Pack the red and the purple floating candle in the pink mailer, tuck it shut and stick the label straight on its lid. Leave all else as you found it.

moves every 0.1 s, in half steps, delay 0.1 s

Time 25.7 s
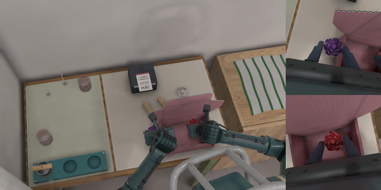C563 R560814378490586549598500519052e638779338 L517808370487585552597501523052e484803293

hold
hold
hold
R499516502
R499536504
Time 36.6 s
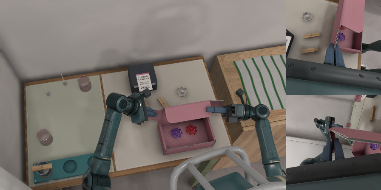C563 R568790385400492502493594534008e631802310 L517798384566574513520500402002e465787310

R499494497470500494500
R501490498460500492506
R501488498450498491500
R500484500446498489506
R503482503445500489500e536478513
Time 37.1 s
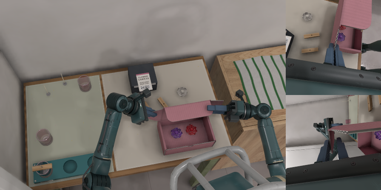C563 R568788385400498503498599511019e635800310 L517798384566574513520500402002e465787310

R508482503445500489505e537474515
R511482504444500490500e534472519
R517480506446500491500
R530480511446500489500
R542478513448500490500
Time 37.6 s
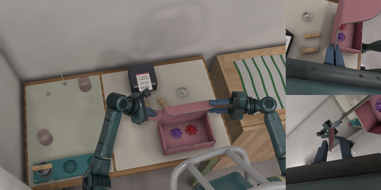C563 R570783385401510500509589455031e644793315 L517798384566574513520500402002e465787310

R541482510467494490500
R533488510493486491500
R519496507521478495500
R509502503539474497500
R506506502547472498500
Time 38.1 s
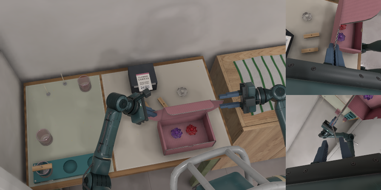C563 R580779388402519489522578442031e648786323 L517798384566574513520500402002e465787310

R507506505549472499500
R507506505549472499500
R507506505549472499500
R507508505549472499500
R509508505547472498500
